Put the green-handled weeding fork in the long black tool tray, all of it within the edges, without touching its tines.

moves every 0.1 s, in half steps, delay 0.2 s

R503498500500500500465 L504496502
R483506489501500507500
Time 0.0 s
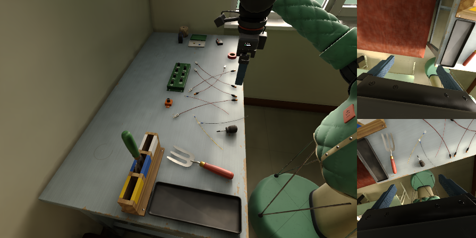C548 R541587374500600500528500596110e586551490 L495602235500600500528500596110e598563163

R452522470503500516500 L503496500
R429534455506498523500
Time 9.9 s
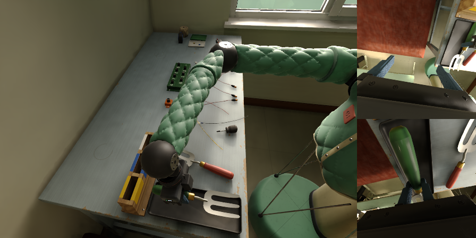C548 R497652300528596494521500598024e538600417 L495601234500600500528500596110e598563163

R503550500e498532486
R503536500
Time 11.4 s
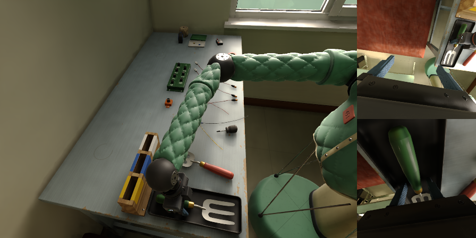C548 R497670300530595493521500598050e538608417 L495601235500600500528500596110e598563163

R506432500
R512416498e501462492
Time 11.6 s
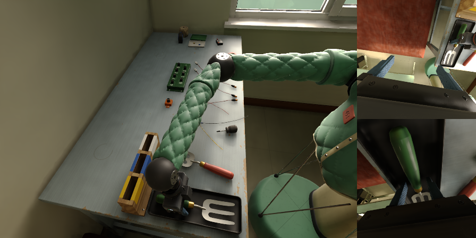C548 R497666300530595494521500598050e538606417 L495602235500600500528500596110e598563163

R514406498500500500540e500456487
R519406497501500502540e502456490
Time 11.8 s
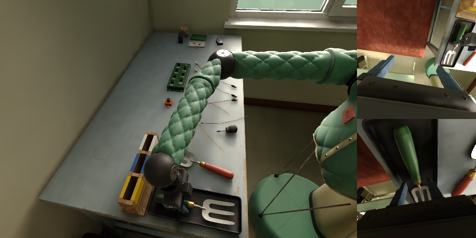C548 R498658300530595493521500598050e538602417 L495602235500600500528500596110e598563163

R520414499500500500540e502460490
R519426497500500500540e501468486
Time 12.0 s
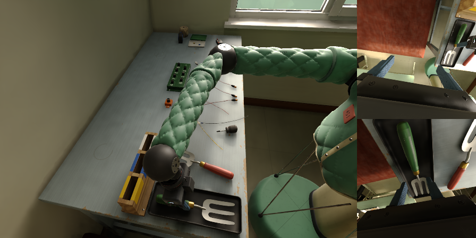C548 R499648299529595494521500598069e538596418 L495601234500600500528500596110e598563163

R514450498500500500520
R508476501
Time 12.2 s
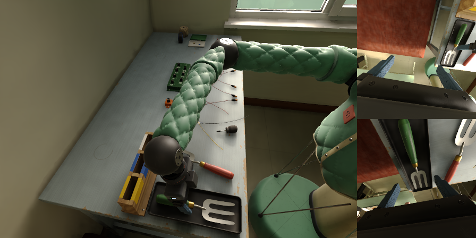C548 R501640299529595494521500598109e539591418 L495601234500600500528500596110e598563163

R504492502
hold
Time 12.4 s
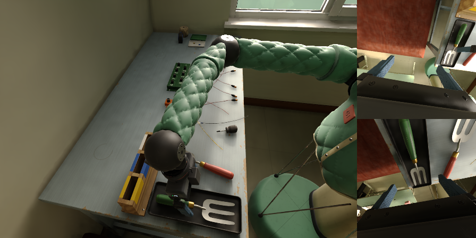C548 R502637299529596494521500598110e539590418 L495601234500600500528500596110e598563163

hold
hold
